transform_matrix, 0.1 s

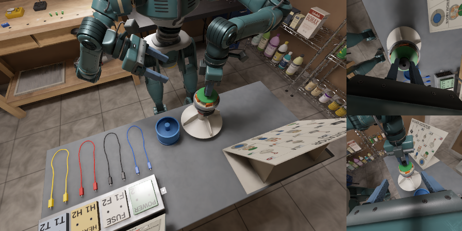R 408 -152 351, 27 78 -56, 94 -33 -1, 88. L 460 -3 246, 0 -1 -100, 88 -48 1, 27. Base. Camera 792 -253 676, -53 17 -83, 35 94 -3
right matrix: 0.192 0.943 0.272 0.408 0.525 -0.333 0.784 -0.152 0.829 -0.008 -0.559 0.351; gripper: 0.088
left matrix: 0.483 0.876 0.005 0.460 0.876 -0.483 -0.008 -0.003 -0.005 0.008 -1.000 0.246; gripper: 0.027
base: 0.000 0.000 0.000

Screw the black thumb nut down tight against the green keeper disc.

right matrix: 0.192 0.943 0.272 0.407 0.525 -0.333 0.783 -0.151 0.829 -0.008 -0.559 0.351
left matrix: 0.831 0.556 0.007 0.459 0.556 -0.831 -0.004 -0.002 0.004 0.007 -1.000 0.246; gripper: 0.022
